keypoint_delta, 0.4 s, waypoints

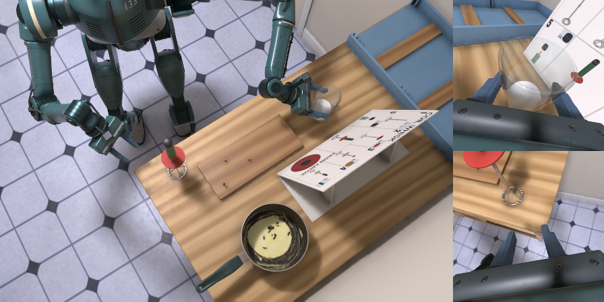R -288 1241 436, 56 78 -28, -46 1 -89, 45. L 339 1242 611, 90 44 -2, -3 1 -100, 82. Base. Camera 1331, 1 94 33, 100 -1 0

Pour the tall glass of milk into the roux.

R500500500 L499488500501500507501500491 B500500500
